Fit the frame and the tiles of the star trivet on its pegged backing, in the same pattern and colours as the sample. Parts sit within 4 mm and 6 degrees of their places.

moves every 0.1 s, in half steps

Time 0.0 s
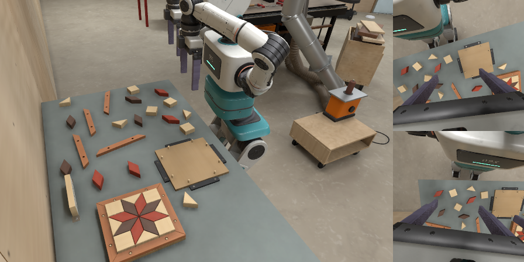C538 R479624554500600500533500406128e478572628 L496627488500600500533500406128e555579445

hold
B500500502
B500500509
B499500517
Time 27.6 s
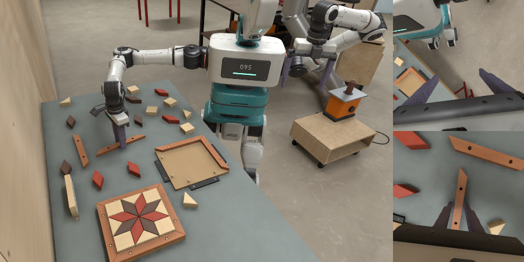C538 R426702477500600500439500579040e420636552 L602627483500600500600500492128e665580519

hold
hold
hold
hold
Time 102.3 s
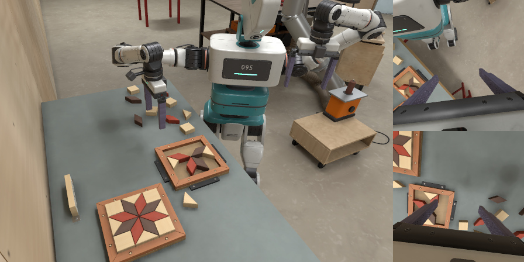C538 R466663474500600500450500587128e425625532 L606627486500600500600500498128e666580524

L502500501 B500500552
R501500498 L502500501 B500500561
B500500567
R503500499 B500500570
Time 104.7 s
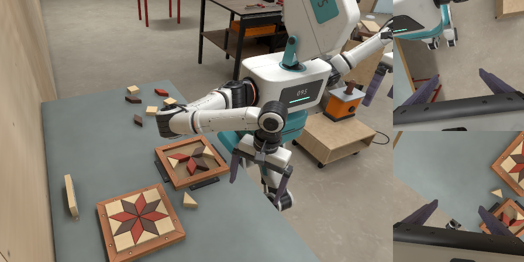C538 R550663385500600500415500553128e486625418 L667627463500600500589500545128e700580529

B549500500
B541500500
B532500500
B521500500
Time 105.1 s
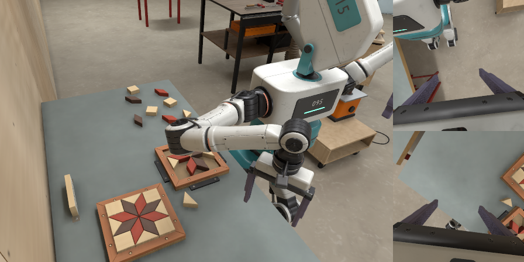C538 R557664370500600500415499553128e494625401 L675627447500600500589500545128e709580512

B509500500
B501500498
B499500493
B500500486
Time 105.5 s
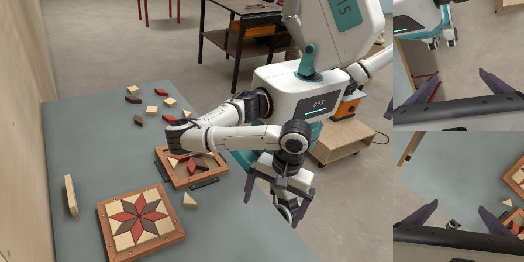C538 R556663370500600500416500554128e494625400 L674627446500600500590500544128e710580509

B501500480
R498500499 B501500474
B500500467
L498500499 B500500461
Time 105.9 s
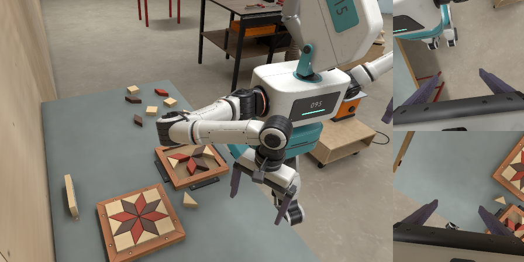C538 R545663374500600500421500561128e487625408 L670627438500600500593500536128e711580500

B500500456
R499500502 B500500451
R499500502 B500500446
B500500441
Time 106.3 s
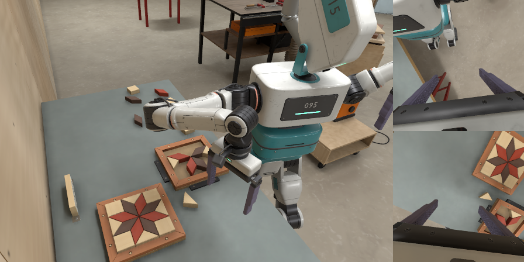C538 R526663384500600500432500573128e475625426 L659627427500600500598500520128e710580482

B500500436
B500500432
B500500429
B500500426
